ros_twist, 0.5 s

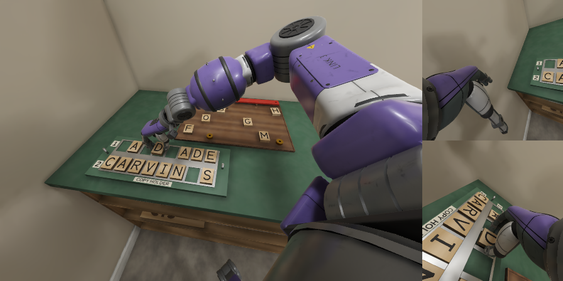R 543 -121 43, 6 3 -100, 76 64 7, 35, tips 14 22 124, 23 71 125, 6 71 125, -10 43 56. L 525 251 247, 0 0 -100, -100 0 0, 96, tips 15 12 123, 21 -106 124, 4 -106 125, -13 -107 122. Base. Head -40 47. Camera 152 -52 448, 52 -44 -73, -64 -76 0

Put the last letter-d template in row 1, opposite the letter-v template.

right_twist: {linear: {x: -0.003, y: 0.001, z: -0.008}, angular: {x: 0.00, y: 0.00, z: 0.00}}
right_gripper: {position: 0.020}
right_thumb: {thumb_x: 0.000, thumb_y: 0.000, thumb_z: 0.000}
right_index: {index_x: 0.000, index_y: 0.000, index_z: 0.000}
right_middle: {middle_x: 0.000, middle_y: 0.000, middle_z: 0.000}
right_ring: {ring_x: 0.000, ring_y: 0.000, ring_z: 0.000}
left_twist: {linear: {x: 0.000, y: 0.000, z: 0.000}, angular: {x: 0.00, y: 0.00, z: 0.00}}
left_gripper: {position: 0.096}
left_thumb: {thumb_x: 0.000, thumb_y: 0.000, thumb_z: 0.000}
left_index: {index_x: 0.000, index_y: 0.000, index_z: 0.000}
left_middle: {middle_x: 0.000, middle_y: 0.000, middle_z: 0.000}
left_ring: {ring_x: 0.000, ring_y: 0.000, ring_z: 0.000}
cmd_vel: {linear: {x: 0.000, y: 0.000}, angular: {z: 0.000}}
head: {pan: 0.00, tilt: 0.00}
